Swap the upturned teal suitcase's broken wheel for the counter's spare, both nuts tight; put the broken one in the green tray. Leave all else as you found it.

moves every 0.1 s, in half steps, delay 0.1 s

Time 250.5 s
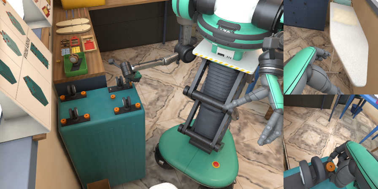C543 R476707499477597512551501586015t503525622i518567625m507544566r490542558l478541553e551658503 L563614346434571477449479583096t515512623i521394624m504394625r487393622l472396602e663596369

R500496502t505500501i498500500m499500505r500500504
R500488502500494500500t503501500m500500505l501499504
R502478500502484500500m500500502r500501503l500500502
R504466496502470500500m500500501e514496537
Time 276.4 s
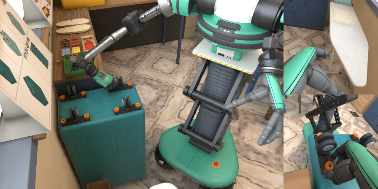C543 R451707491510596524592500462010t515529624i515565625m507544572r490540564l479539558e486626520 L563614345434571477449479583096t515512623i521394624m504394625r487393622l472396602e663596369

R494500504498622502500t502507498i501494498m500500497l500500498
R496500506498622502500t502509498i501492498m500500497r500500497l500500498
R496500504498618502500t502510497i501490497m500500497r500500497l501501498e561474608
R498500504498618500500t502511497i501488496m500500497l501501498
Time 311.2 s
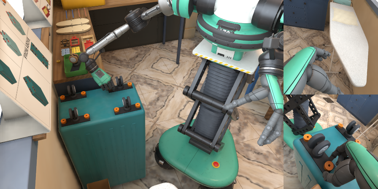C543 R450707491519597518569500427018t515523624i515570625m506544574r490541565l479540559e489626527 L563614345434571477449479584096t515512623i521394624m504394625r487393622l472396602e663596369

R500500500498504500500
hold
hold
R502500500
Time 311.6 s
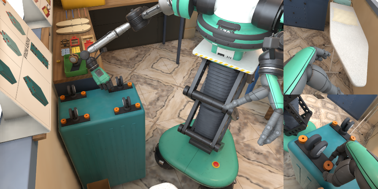C543 R450707491520597516562500422018t515523624i515570625m506543574r490540566l478539560e490625529 L563614346434571477449479583096t515512623i521394624m504394625r487393622l472396602e663596369

R504502500500498498500t500501500i500498500
Rt500503500i500496500
Ri500496500
Rt499503500i499496500
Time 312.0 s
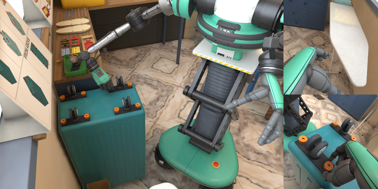C543 R450708490520597516563499422017t516524624i516569625m506543574r490540566l478539560e490626529 L563614346434571477449479583096t515512623i521394624m504394625r487393622l472396602e663596369

Rt500503500i500496500
Ri500495500
Rt500503501i500497500
Rt500505499i501493498
Rt502520494i504479492m500500498r500500498l501501498
Rt504533485i507466483m500500497r500500497
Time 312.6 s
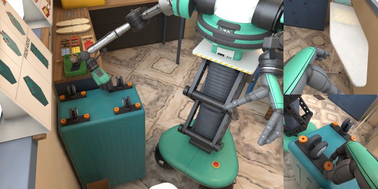C543 R450707490520597516563499422009t515529624i516564625m506543574r490540565l479539559e490626529 L563614346434571477449479583096t515512623i521394624m504394625r487393622l472396602e663596369

Rt504537482i507463480m500500497l501501497
Rt504537482i507463480m500500497r500500497
Rm500500497r500500497l500500498
Rm500500497l500500498
Rm500500497r500500497l500500498
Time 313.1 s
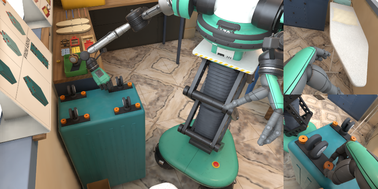C543 R450708490521597516563499422008t516531624i515563625m507544570r490541562l479540556e490626529 L563614346434571477449479583096t515512623i521394624m504394625r487393622l472396602e663596369

hold
R500498500502506500500t503536483m500500497r500501497l500501498
R500498500502518500500
R500498502500528502500m500500497l500501498
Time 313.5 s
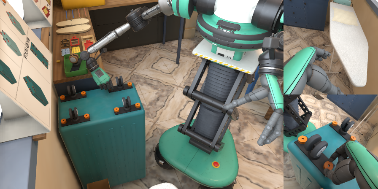C543 R450708490521596516561500420008t516531624i515563625m507544566r490541558l479541553e490626529 L563614346434571477449479583096t515512623i521394624m504394625r487393622l472396602e663596369

R498498502498530502500r499501498l500501498
R498498500500530500500
R498498500500532500500t507536483m500501499
R496500500500532500500
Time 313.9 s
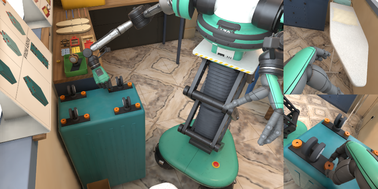C543 R451707491524596512543500410007t512531623i516563625m507544564r490542556l478542551e492625534 L563614346433571477449479584096t515512623i521394624m504394625r487393622l472396602e663596369

R496500500498532500500
R496498500498532502500
R496498498498532502500t512535483r500501500
R496500498500528500500
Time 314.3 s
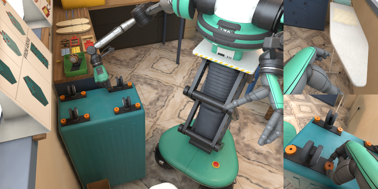C543 R451707491525597506522500402007t508532623i517563625m507545563r490542556l478542551e496624540 L563614346433571477449479584096t515512623i521394624m504394625r487393622l472396602e663596369

R494500498500520500500e509490516
R494500498498514502500t516535483i506464481
R494500500498512502500
R498500500500500500500t518536483
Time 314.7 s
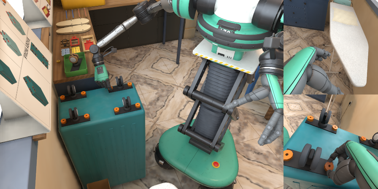C543 R451707491526597503510500400006t507532623i517562625m507545563r490543556l478542551e498623544 L563614346433571477449479584096t515512623i521394624m504394625r487393622l472396602e663596369

hold
hold
Rt519536482
hold
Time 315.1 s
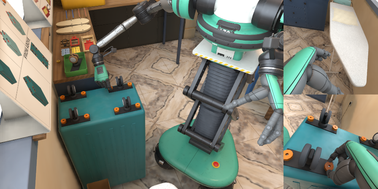C543 R451707491526596503511501401007t508532623i517562625m507545563r490543556l478542551e498623544 L563614346434571477449479583096t515512623i521394624m504394625r487393622l472396602e663596369

hold
Rt519537481
R500500500500508500500
R500500500500520500500t520537481
R500500502500530500500
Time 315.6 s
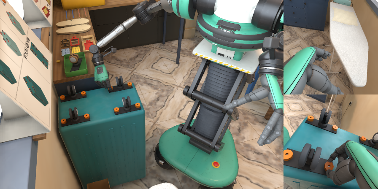C543 R451707491526596503510501401007t509532623i517562625m507545563r490543556l478542551e498623544 L563614346434571477449479583096t515512623i521394624m504394625r487393622l472396602e663596369

R500500502498532500500
R500500502498528500500t521537481
R500500500500520500500
R500500500500496500500
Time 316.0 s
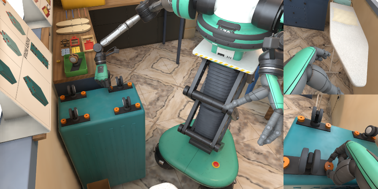C543 R451707491526596498491500400007t508532623i517562625m507545563r490543556l478542551e502622548 L563614346433571477449479584096t515512623i521394624m504394625r487393622l472396602e663596369

hold
hold
hold
hold
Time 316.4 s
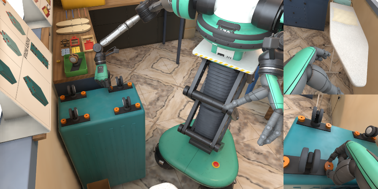C543 R451707491526596498494500400007t509531623i517562625m507545563r490543556l478542551e502622548 L563614346434571477449479583096t515512623i521394624m504394625r487393622l472396602e663596369

R500500500500504500500
R500500500500510500500
R500498500500516500500
R500498502500520500500
R500500502500518500500
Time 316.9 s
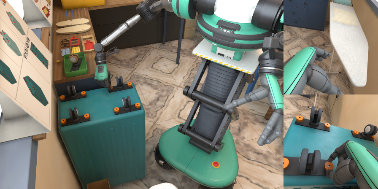C543 R451707491526596497489500401007t509532623i517562625m507545563r490543556l478542551e503622549 L563614346434571477449479583096t515512623i521394624m504394625r487393622l472396602e663596369

R500500500500514500500
hold
R500500500500498500500
hold
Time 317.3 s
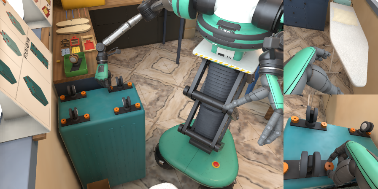C543 R451707491526596496482501402006t507532623i518562625m507545563r490543556l478542551e505622550 L563614346433571477449479583096t515512623i521394624m504394625r487393622l472396602e663596369

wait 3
Rt515523492i502476490
Rt503504499i500496499
Rt500499500i500501500
Rt501499500i500501500
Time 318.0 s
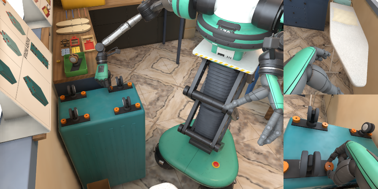C543 R451707491526596496484501401008t506531623i517563626m507545563r490543556l478542551e504622550 L563614346433571477449479583096t515512623i521394624m504394625r487393622l472396602e663596369

Rt502498500i500502500
Rt502498500i500502500
Rt504492501i500507500m500499503r500499502l500499502
Rt506488501i498511499m500499507r500499504l501498503
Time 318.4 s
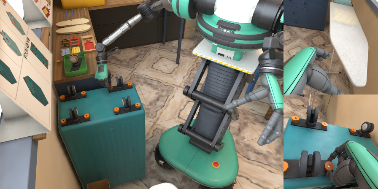C543 R451707491526596496483501401012t507528623i518567626m507545563r490543556l478542551e504622550 L563614346434571477449479584096t515512623i521394624m504394625r487393622l472396602e663596369

Rt506491501i498508499m500498507r500497505l501498506
Rt504496501i498503500m500500506r500499506l500500504
R500496500m500500505l500500503
R500488500r500501503l500500502
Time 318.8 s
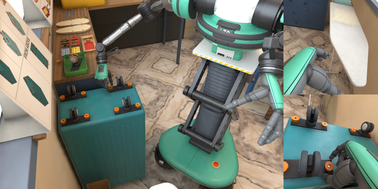C543 R451707491526596496483501401025t514519624i515575625m507543571r490540562l478540557e504622550 L563614346434571477449479583096t515512623i521394624m504394625r487393622l472396602e663596369

R500476500t501501500r500500502
R500462498498502500500r500500502
R506450498498508500500l500500501
R520438497500522500500
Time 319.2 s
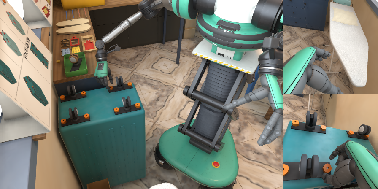C543 R451702491526596495482500402024t515519624i515575626m507543574r490540565l478540558e505620552 L563614346434571477449479583096t515512623i521394624m504394625r487393622l472396602e663596369

R536430495500534500500
R548426492500546500500l501499501e592488554
R554424490498554500500e614512541
R556424492498556498500e619524527
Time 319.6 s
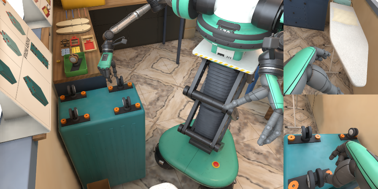C543 R458688489523597489457500409023t514520624i515575626m507543574r490541566l479539560e516615562 L563614346434571477449479583096t515512623i521394624m504394625r487393622l472396602e663596369

R548432492500550500500e609528511
R534450495500538500500e584532496
R520470495500524500500e554528490
R508488498e524516493
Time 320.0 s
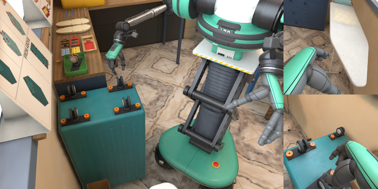C543 R466675488518597482431499427024t515520624i515575626m507543574r490541566l479539560e538620565 L563614346433571477449479583096t515512623i521394624m504394625r487393622l472396602e663596369

R502498500500502498500
hold
hold
hold
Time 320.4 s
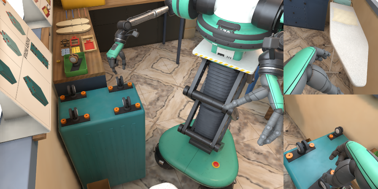C543 R467674488518597482430500429024t515520624i515575626m507543574r490541566l479539560e541622564 L563614346434571477449479584096t515512623i521394624m504394625r487393622l472396602e663596369

hold
hold
hold
hold
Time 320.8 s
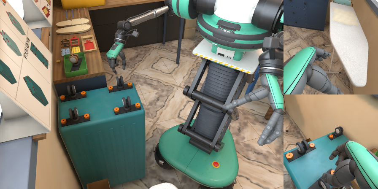C543 R467675488518597482430500429024t515520624i515575626m507543574r490541566l479539560e541622564 L563614346433571477449479584096t515512623i521394624m504394625r487393622l472396602e663596369

hold
hold
hold
hold
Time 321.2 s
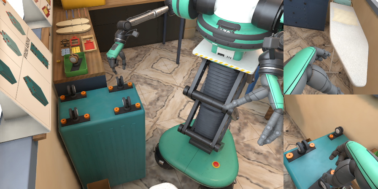C543 R467675488518597482430500429024t515520624i515575626m507543574r490541566l479539560e541622564 L563614346434571477449479584096t515512623i521394624m504394625r487393622l472396602e663596369

done
